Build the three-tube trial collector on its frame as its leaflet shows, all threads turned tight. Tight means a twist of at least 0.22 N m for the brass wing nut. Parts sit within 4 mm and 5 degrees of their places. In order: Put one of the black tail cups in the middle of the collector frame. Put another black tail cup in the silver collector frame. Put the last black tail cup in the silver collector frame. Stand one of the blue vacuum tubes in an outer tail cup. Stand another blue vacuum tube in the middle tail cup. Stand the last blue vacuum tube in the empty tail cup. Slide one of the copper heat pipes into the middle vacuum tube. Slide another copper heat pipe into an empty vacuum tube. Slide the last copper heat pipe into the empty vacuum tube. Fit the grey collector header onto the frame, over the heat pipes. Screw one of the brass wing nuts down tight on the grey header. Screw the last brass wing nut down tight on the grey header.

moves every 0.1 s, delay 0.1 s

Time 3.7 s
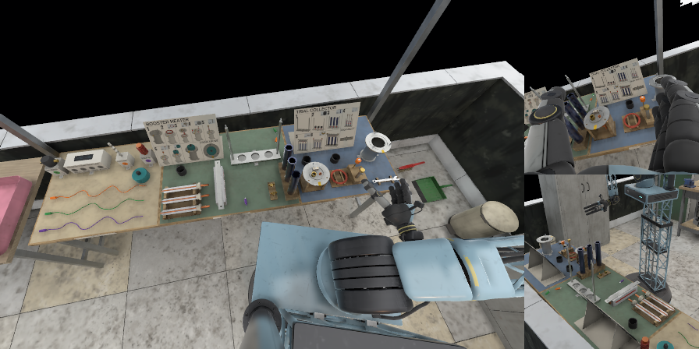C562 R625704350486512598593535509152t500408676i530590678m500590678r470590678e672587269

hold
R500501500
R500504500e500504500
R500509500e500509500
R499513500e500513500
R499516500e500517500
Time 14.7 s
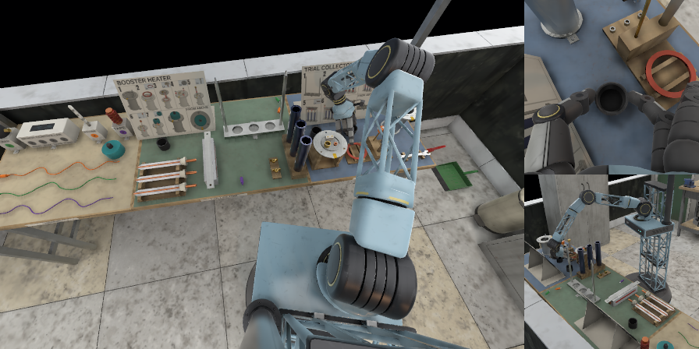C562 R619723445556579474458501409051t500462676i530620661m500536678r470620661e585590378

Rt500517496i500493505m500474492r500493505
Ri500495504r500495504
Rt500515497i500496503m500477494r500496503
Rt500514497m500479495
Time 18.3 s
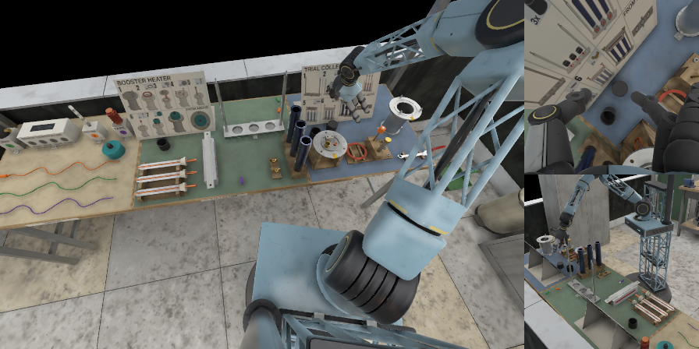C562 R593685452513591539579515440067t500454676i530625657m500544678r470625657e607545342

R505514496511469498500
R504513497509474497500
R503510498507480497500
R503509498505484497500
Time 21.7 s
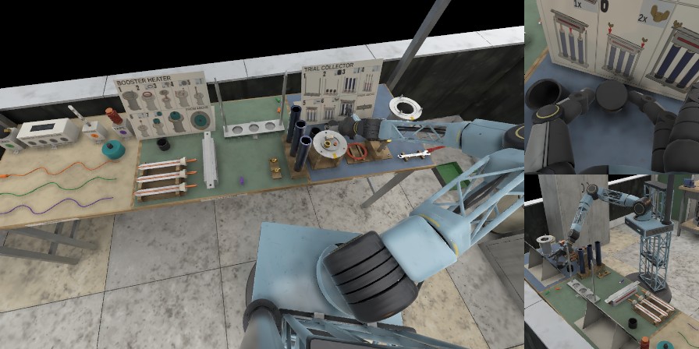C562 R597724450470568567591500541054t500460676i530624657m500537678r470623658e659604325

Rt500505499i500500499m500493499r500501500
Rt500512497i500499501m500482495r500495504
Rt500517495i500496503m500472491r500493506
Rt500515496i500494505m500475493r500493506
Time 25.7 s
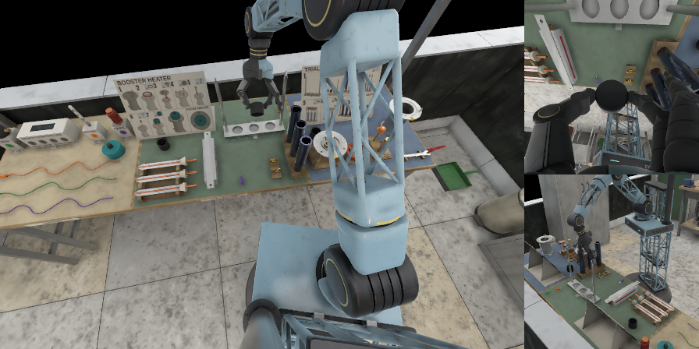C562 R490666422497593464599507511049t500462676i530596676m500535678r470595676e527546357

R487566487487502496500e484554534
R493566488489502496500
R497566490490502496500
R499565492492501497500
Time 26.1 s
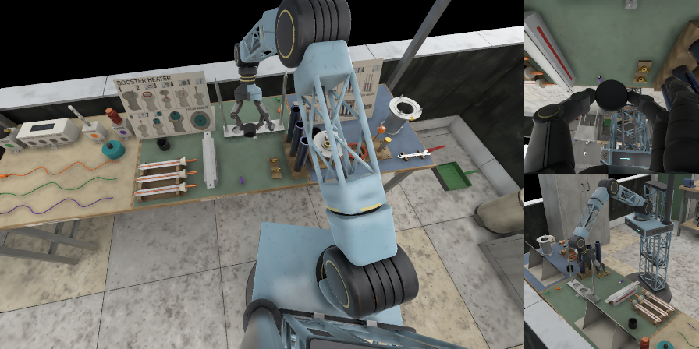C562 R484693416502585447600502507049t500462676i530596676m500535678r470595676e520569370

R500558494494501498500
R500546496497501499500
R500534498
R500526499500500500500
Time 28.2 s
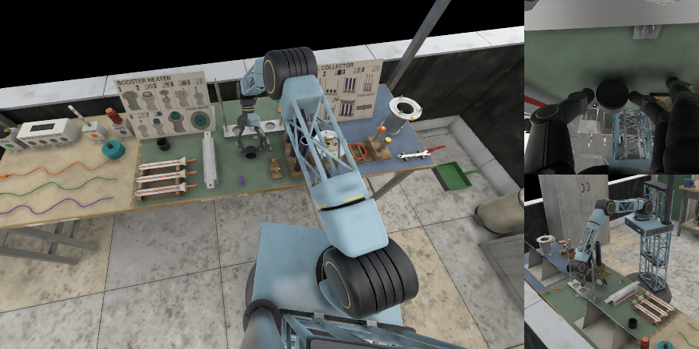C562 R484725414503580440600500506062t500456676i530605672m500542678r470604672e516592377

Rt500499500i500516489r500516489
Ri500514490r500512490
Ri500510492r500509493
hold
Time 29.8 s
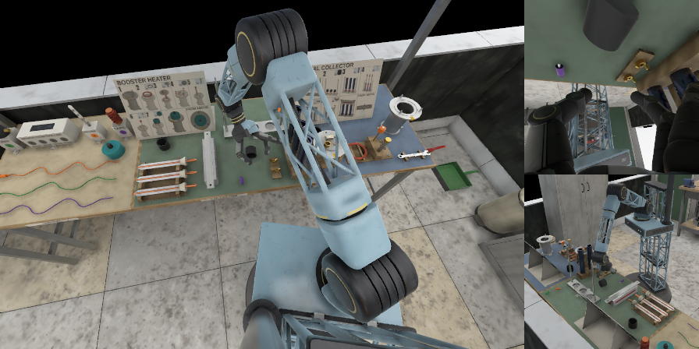C562 R493709391550576459578481559066t500454676i530622659m500544678r470623658e498566358

R493500501496465490500
R492501502494465491500
R492501503493464492500e470507483
R493501503494464493500e475500481
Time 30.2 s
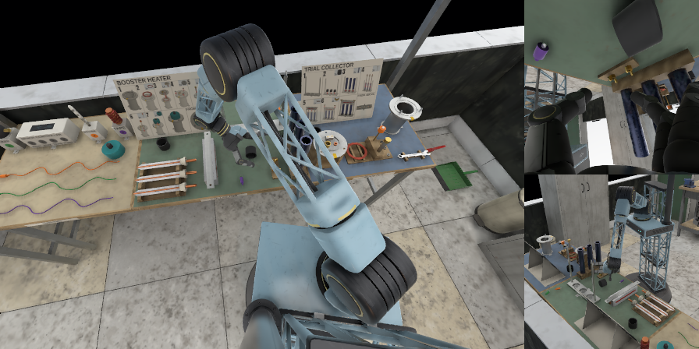C562 R491709392573566485537480591066t500454676i530622659m500544678r470623658e484569351

R494500502494464494500
R495500502494464496500
R495500502494464498500
R496500502494464500500
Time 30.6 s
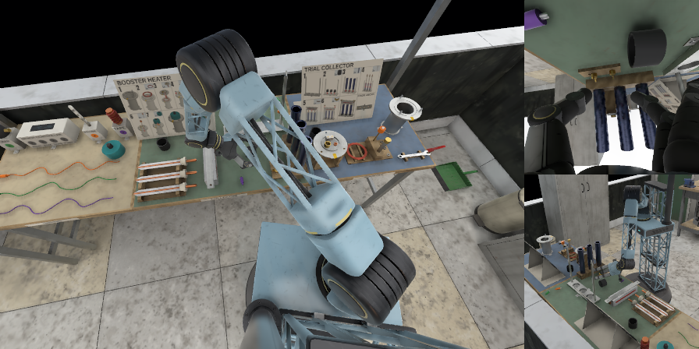C562 R489709394576562518486488598066t500454676i530622659m500544678r470623658e477565342

R497499502495464502500e498476479
R498500502496465503500
R498500502496466503500
R498500502496468503500
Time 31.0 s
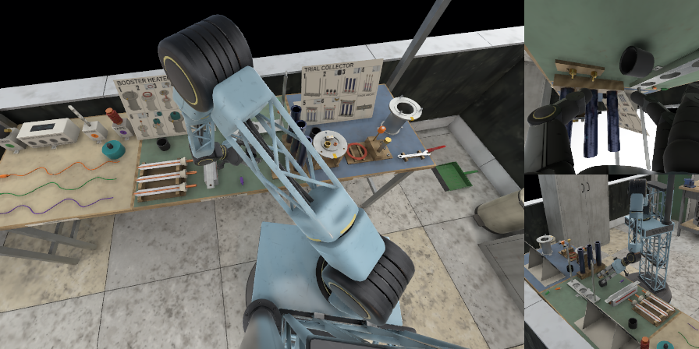C562 R487709396557566549440493580066t500454676i530622659m500544678r470623658e476555333

R498499502497472503500e499482480
R500500501497475503500
R499500501497477502500
R500501502497478501500
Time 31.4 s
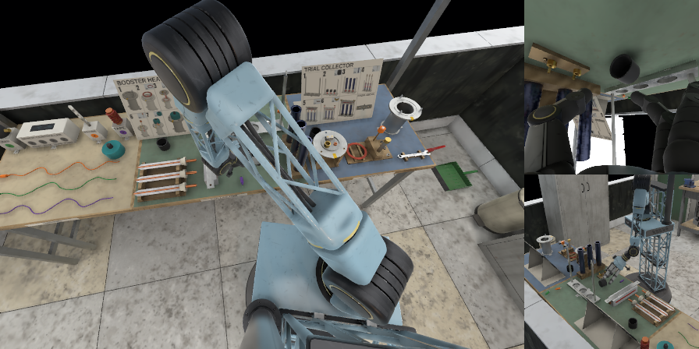C562 R486709397533571563415494552066t500454676i530622659m500544678r470623658e477548327

R501500504497478501500e519490510
R500501503496477501500e528490518
R500502504495475500500
R499503505494474499500
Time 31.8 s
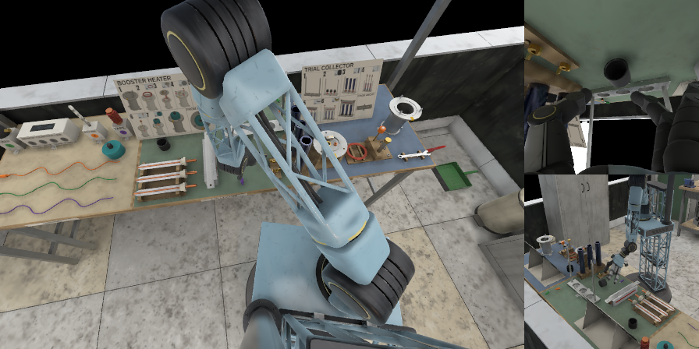C562 R485710398511574566402497521066t500454676i530622659m500544678r470623658e486545333

R500504506495477498500
R501505506495482498500
R500504505497489499500
hold
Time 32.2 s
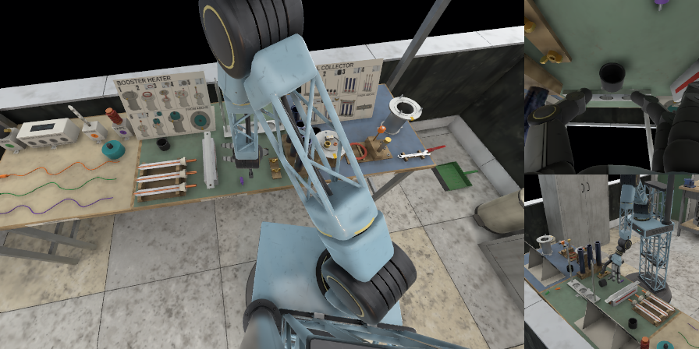C562 R485712400497579562400500494066t500454676i530622659m500544678r470623658e496543339

hold
hold
R500508503e496508505
R500518505e495516512
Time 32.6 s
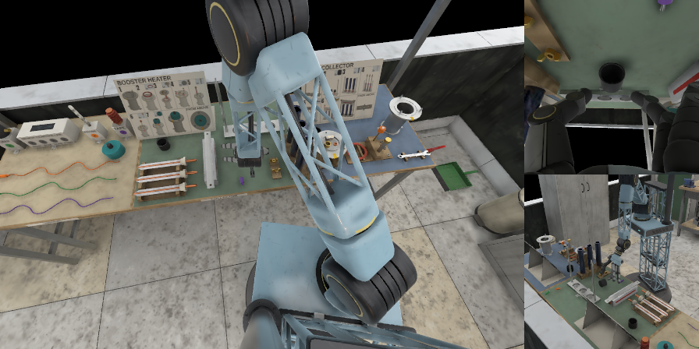C562 R485713401496579562400500494066t500454676i530622659m500544678r470623658e496544341

R500524506499499500500e495521516
R500524507
R500521507
R500518506
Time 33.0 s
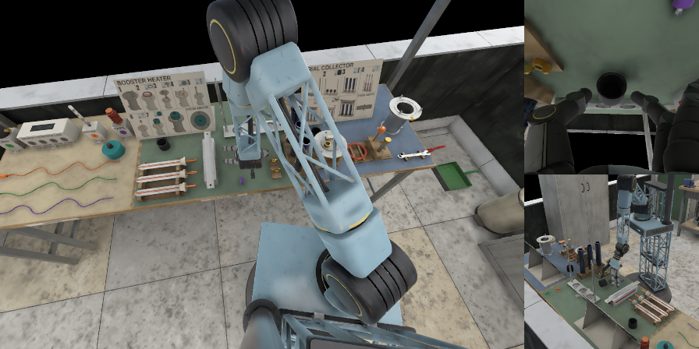C562 R485723403496579561400500493066t500454676i530622659m500544678r470623658e494553347

R500510503
R500503500
hold
hold
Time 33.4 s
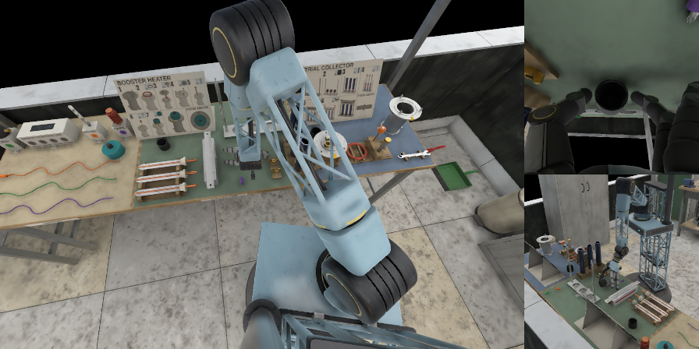C562 R485725404496579561400500493066t500454676i530622659m500544678r470623658e494556349

Rt500502500i500502498m500498500
Rt500505500m500495500
Rt500509500m500492500
Rt500501500i500503497m500499500r500501499
Rt500506499i500502498m500491499r500499500
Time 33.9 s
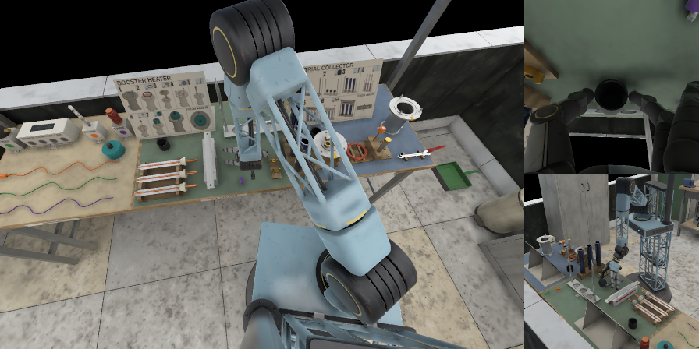C562 R485725404496579561400500493055t500460676i530621660m500538678r470623658e494556349

Rt500502500i500504497m500499500r500501499
Rt500505500m500495500r500502498
Rm500495499
Rt500510498i500498502m500483496r500500499
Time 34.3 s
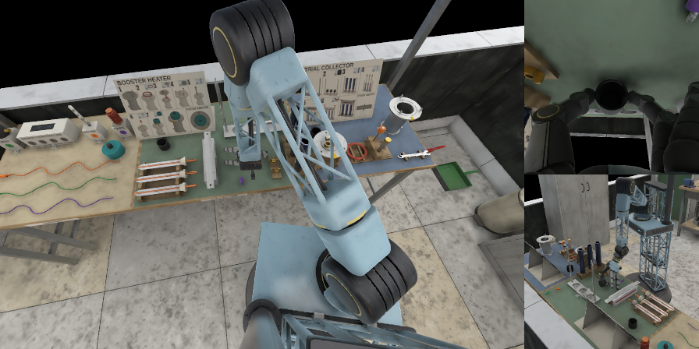C562 R485725404496579561400500493052t500461676i530624658m500537678r470621660e494556349

Rt500517496i500493506m500473492r500496503
Rt500517495r500493506
Ri500492506m500475493r500494505
Rt500515496i500492506m500478494r500495503
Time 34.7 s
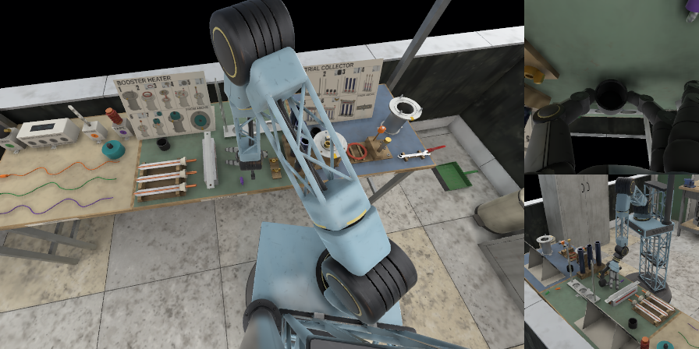C562 R485725404496579561400500493049t500462676i530617663m500534678r470613667e494556349

Rt500514497i500492506m500479495r500496503
Rt500513497i500492505m500480495r500497502
R500498501t500512497i500492505m500481495
R501487503501498497500i500493504
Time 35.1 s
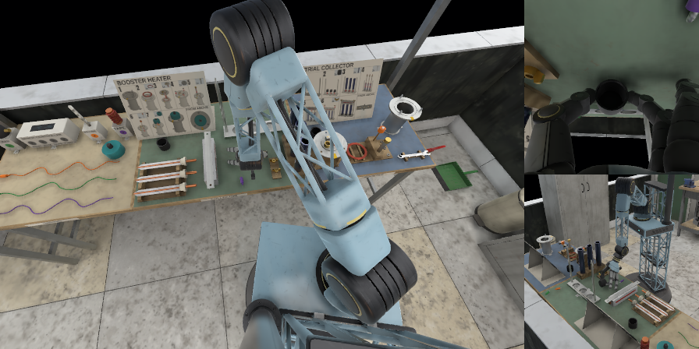C562 R485725404496579561400500493049t500463676i530607670m500535678r470608671e494556349

R501475506502495493500i500493504
R500468511507492486500t500511498i500494503m500482496r500499501e486481474
R501467518511490480500i500495503e482489476
R501472522512493476500i500496502r500499500e477497479
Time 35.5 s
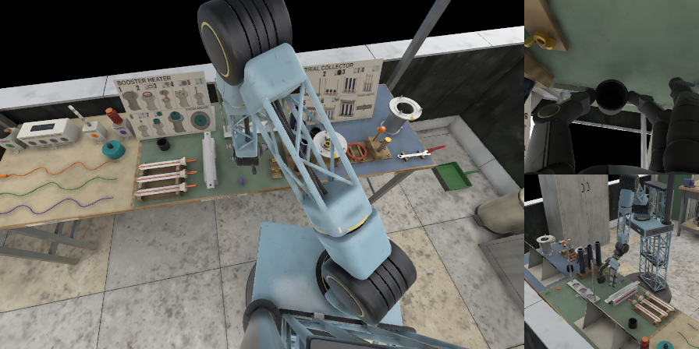C562 R485713409502574568403519483049t500462676i530600674m500535678r470608671e490549340

R500475522511498475500e476504483
R500480520508500476500e476508486
R500486518502500478500i500498501m500483496r500504497e478508487
R501490517497500479500
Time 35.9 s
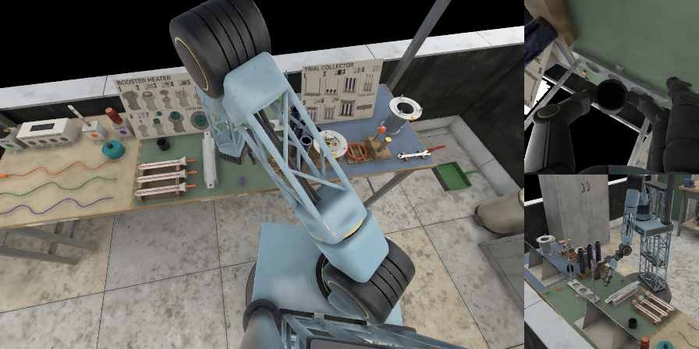C562 R486704418523563575416551483049t500462676i530598675m500535678r470601674e481550334

R500493515493499481500e480507487
R500495513490497483500e487505491
R500496512488496485500e497502499
R501497512487494487500
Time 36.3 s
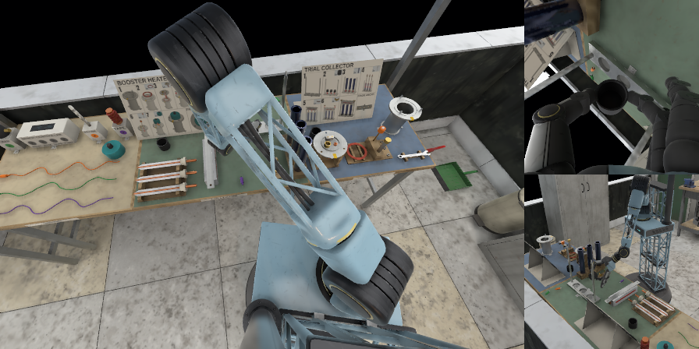C562 R486702423536564567432568472049t500462676i530596676m500535678r470601674e476552331

R501498512486492488500
R500499511485491487500
R500499511484489487500
R501499512483486487500
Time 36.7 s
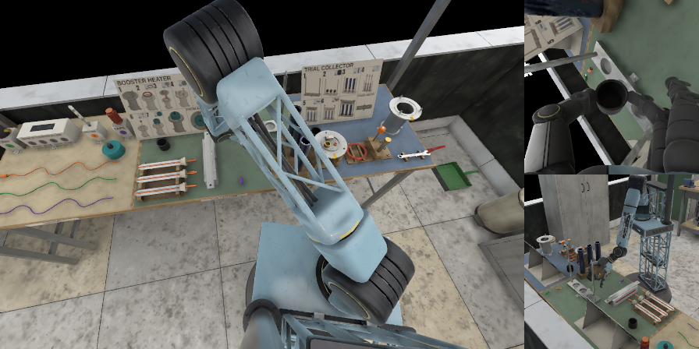C562 R486702428541571558451570449049t500462676i530596676m500535678r470601674e483552337

R502499512483484487500
R501500512483482487500
R501502512483479487500
R501503513484476486500
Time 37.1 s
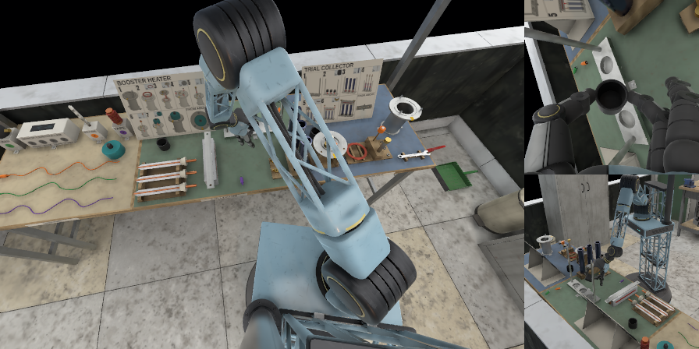C562 R487702433541576550481561423049t500462676i530596676m500535678r470601674e492552345

R502504513485474486500
R501505513487473485500
R501506513488472485500
R501507513490471485500
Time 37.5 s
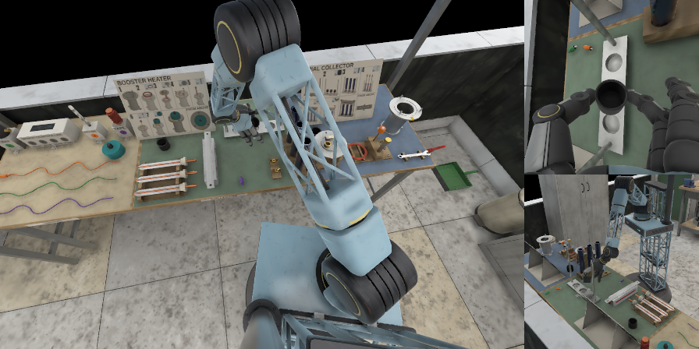C562 R487704438539578550525543413049t500462676i530596676m500535678r470601674e497555350

R502508513492471485500
R502509513493471484500t500510498
R502510514494472483500
R502511514494474483500
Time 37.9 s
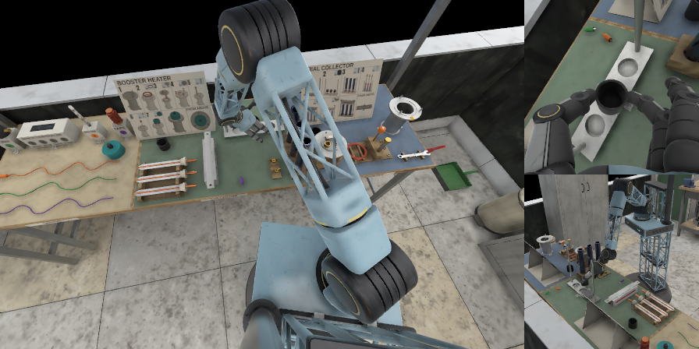C562 R488708445535575557567522429049t500462676i530596676m500535678r470601674e496559353

R501512513494477484500
R500512511495483487500
R500510508497489491500
R500505504499495495500
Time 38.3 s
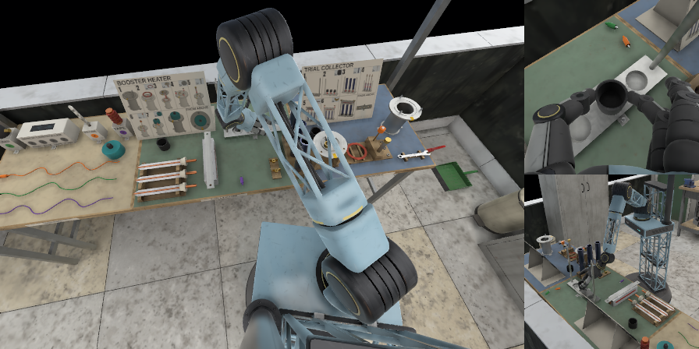C562 R488713449534572560586502449049t500462676i530596676m500535678r470601674e495564355

hold
R500500499500500500500
hold
hold
R498507499
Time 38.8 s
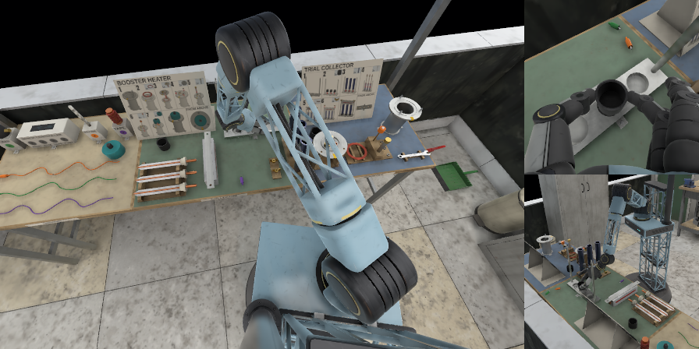C562 R488713449534572560587500450049t500462676i530596676m500535678r470601674e494565355

R496514498500500499500e497512505
R496515499
R499510500
R502505502
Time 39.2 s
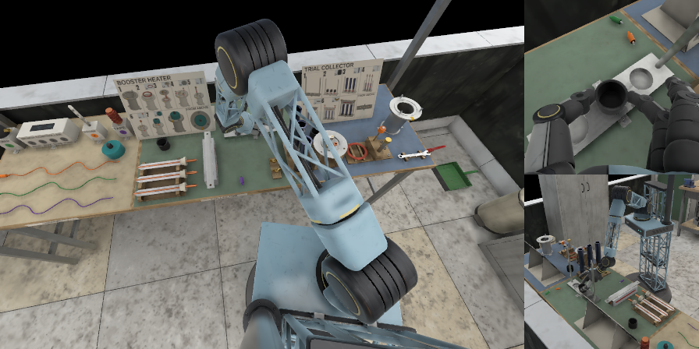C562 R487719449535572560586500450049t500462676i530596676m500535678r470601674e493569357

R502503503
R501505500504500498500
R499508496508500495500
R497510495509500495500
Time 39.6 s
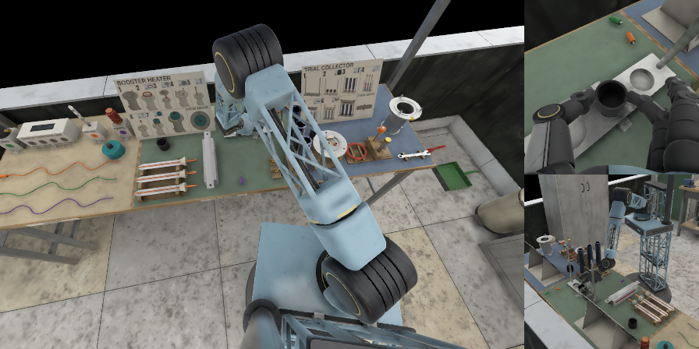C562 R487721449537568564587500450049t500462676i530596676m500535678r470601674e488573356

R498508497507500496500
R500504498504500498500
hold
hold
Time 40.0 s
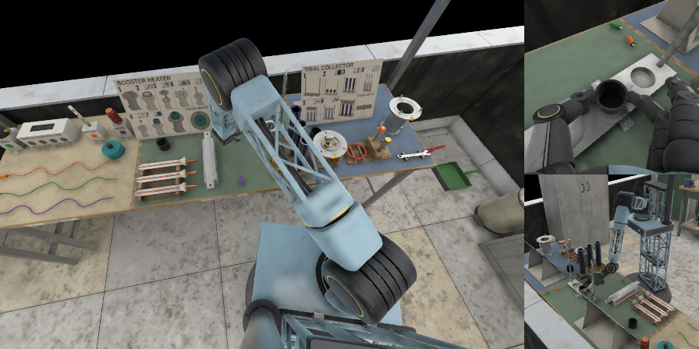C562 R487723448540562568587500450049t500462676i530596676m500535678r470601674e483577355

hold
Rt500505499m500491498r500503498
R500501500t500501500m500499500r500501500
Rt500499500m500501500
hold
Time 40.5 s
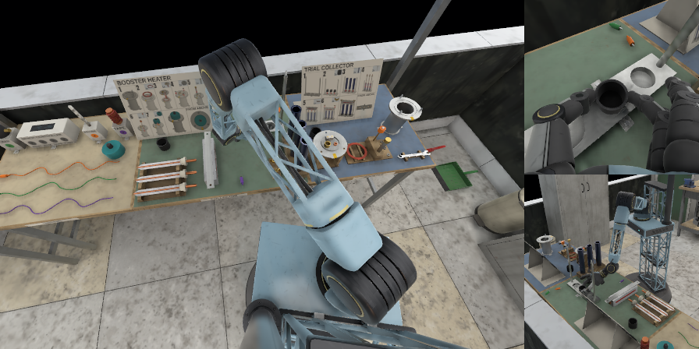C562 R487723448540562568587500450052t500461676i530596676m500536678r470601675e483577355

Rt500499500m500501500
Rt500498500i500502499m500501500r500501499
Rt500495500i500505497m500504500r500504498
Rt500495500m500505500r500503498
Rt500497500i500509495m500503500r500507496
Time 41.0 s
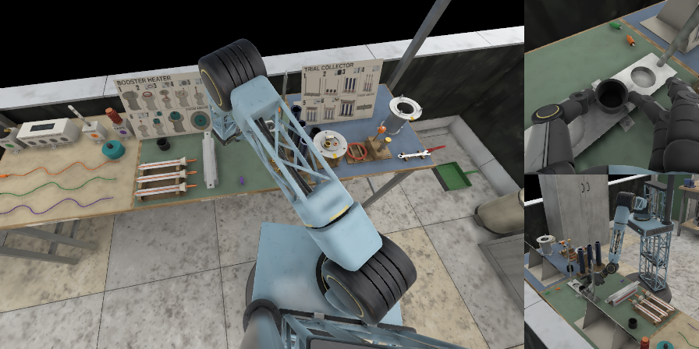C562 R487723448540562568587500450057t500458676i530599675m500539678r470603673e483577355

Rt500499500i500515491r500513491
Ri500518488r500516489
Ri500516489r500512490
Ri500511491r500509492
